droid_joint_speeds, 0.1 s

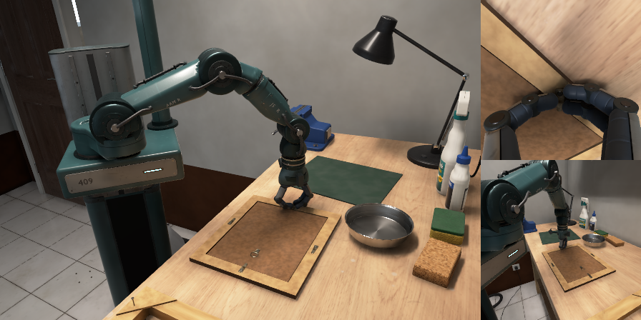R joints -24 -65 63 78 0 39 -4, 194 457 11, 0 0 -100, -5 100 0, 4, tips 0 -10 108, 10 9 109, -10 7 109. Torso joints 778. Camera 967 145 534, -89 20 -41, 25 97 -7

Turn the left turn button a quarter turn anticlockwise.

[0.01, -0.02, 0.02, -0.06, 0.00, 0.03, -1.28, 1.00, 0.000, 0.000, 0.000, 0.000, 0.000, 0.000, 0.000, 0.000, 0.000, 0.000]
